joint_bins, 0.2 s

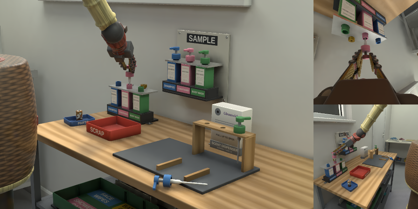R joints -23 10 85 47 -62 -27 -138, 678 397 227, 50 65 -58, -79 62 1, 23. Torso joints 420. Base. Camera -69 -1326 517, 44 87 -23, 89 -45 1

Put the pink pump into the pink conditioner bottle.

128 134 131 121 133 127 123 27 128 128 128 128
